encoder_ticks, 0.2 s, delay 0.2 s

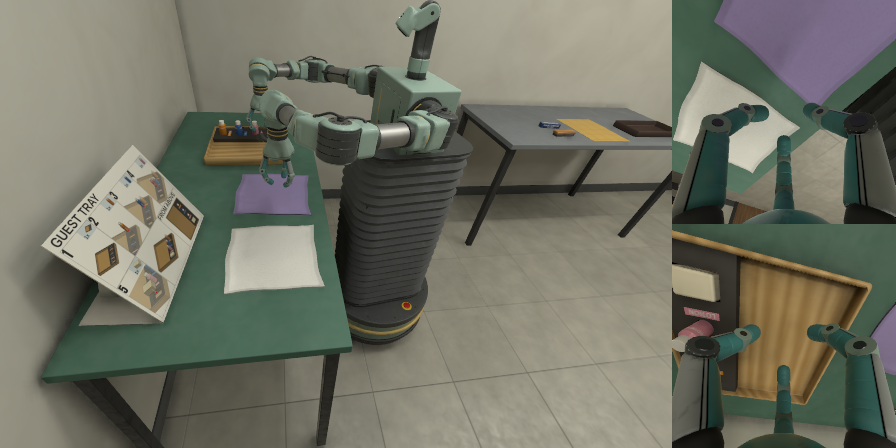R joints 78 61 -73 94 -136 120 106, 495 -404 121, 0 0 -100, 42 91 0, 62, tips 0 -39 147, 33 19 147, -34 19 147. L joints 97 25 -95 100 -117 105 -77, 488 86 153, 0 0 -100, -48 -88 0, 44, tips 0 33 146, 24 -14 146, -24 -14 146. Torso joints 339. Base. Camera 591 984 715, -25 -73 -64, -96 27 7
2934,2742,1220,3119,495,3409,3252,62,0,-39,147,33,19,147,-34,19,147,3157,2338,962,3191,718,3240,1171,44,0,33,146,24,-14,146,-24,-14,146,339,0,0,2048

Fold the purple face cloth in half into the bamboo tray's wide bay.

2965,2644,1177,3115,502,3399,3110,62,0,-39,147,33,19,146,-34,19,147,3155,2310,952,3226,727,3212,1074,47,0,32,147,27,-16,147,-27,-15,147,339,0,0,2048
